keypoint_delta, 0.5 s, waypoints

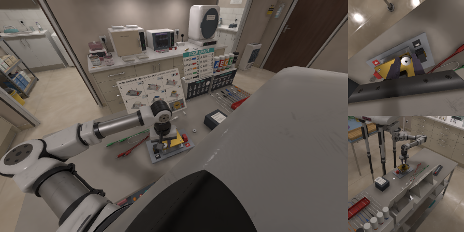R -46 500 310, 0 100 1, -98 0 -18, 31. Base. Camera 592, 0 69 72, 100 0 0

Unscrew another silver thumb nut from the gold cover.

R501500501475500513522500484 B500500500
